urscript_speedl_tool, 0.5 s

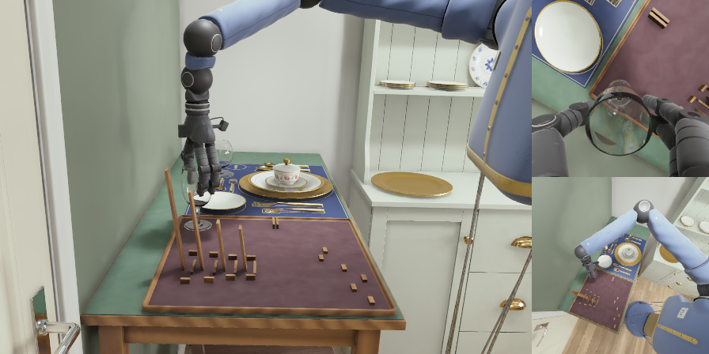R -161 378 1216, 1 100 0, 52 0 -85, 74, tips 0 -51 177, 15 45 178, -15 46 178. Base. Camera 510, 1 28 96, 100 -3 0

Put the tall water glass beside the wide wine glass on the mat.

speedl(in_tool([0.000, 0.001, -0.085, 0.00, 0.00, 0.00]), a=5)
rq_move(156)
set_thumb([0.000, 0.000, 0.000])
set_index([0.000, 0.000, 0.000])
set_middle([0.000, 0.000, 0.000])
set_base([0.000, 0.000, 0.000])
